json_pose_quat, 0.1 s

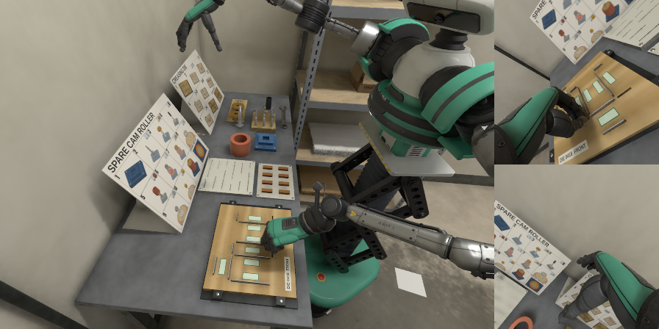R 655 -159 432, -3 1 -100, 100 0 -3, 96, tips 15 -12 123, 21 106 124, 4 106 125, -13 107 122, -28 104 102. L 414 307 51, 10 11 -99, -99 9 -9, 0, tips 15 -41 124, 24 -53 125, 5 -53 125, -10 -42 56, -22 -42 51. Base. Camera 506 624 657, -1 -73 -68, -100 -1 3
{"right": {"position": [0.655, -0.159, 0.432], "rotation": [0.015, -0.706, -0.708, 0.007], "gripper": 0.096, "thumb": [0.015, -0.012, 0.123], "index": [0.021, 0.106, 0.124], "middle": [0.004, 0.106, 0.125], "ring": [-0.013, 0.107, 0.122], "little": [-0.028, 0.104, 0.102]}, "left": {"position": [0.414, 0.307, 0.051], "rotation": [0.074, -0.676, 0.733, 0.005], "gripper": 0.000, "thumb": [0.015, -0.041, 0.124], "index": [0.024, -0.053, 0.125], "middle": [0.005, -0.053, 0.125], "ring": [-0.010, -0.042, 0.056], "little": [-0.022, -0.042, 0.051]}, "base": [0.000, 0.000, 0.000]}

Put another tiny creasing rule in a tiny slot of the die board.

{"right": {"position": [0.656, -0.159, 0.432]}, "left": {"position": [0.416, 0.307, 0.049], "rotation": [0.077, -0.670, 0.738, -0.001], "thumb": [0.016, -0.055, 0.119], "index": [0.022, -0.046, 0.122], "middle": [0.005, -0.046, 0.121], "ring": [-0.011, -0.042, 0.057]}}
